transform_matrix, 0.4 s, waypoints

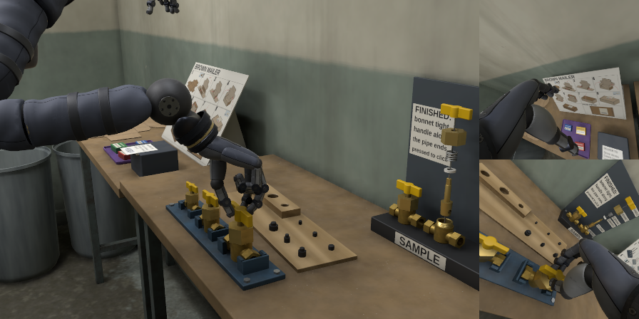R 87 -601 107, -7 -12 -99, 76 -64 3, 14, tips 15 30 124, 24 56 125, 6 62 126, -10 41 63, -21 40 57. L 581 -93 427, 0 0 -100, -100 0 0, 96, tips 15 12 123, 21 -106 124, 4 -106 125, -13 -107 122, -28 -104 102. Base. Camera -624 -1000 448, 83 47 -30, 48 -88 -3
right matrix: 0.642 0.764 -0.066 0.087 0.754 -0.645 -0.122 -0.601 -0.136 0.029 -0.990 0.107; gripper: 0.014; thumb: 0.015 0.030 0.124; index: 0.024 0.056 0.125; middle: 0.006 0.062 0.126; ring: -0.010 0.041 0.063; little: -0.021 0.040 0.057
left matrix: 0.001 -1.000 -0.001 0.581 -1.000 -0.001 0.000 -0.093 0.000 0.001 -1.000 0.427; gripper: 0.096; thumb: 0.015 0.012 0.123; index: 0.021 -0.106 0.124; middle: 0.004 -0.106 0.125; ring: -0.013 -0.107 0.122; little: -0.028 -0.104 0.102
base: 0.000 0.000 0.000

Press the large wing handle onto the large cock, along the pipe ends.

right matrix: 0.641 0.765 -0.066 0.087 0.756 -0.643 -0.122 -0.600 -0.136 0.028 -0.990 0.108; gripper: 0.016; thumb: 0.015 0.028 0.124; index: 0.024 0.058 0.126; middle: 0.006 0.064 0.126; little: -0.021 0.039 0.059
left matrix: 0.001 -1.000 0.000 0.580 -1.000 -0.001 0.000 -0.094 0.000 0.000 -1.000 0.428
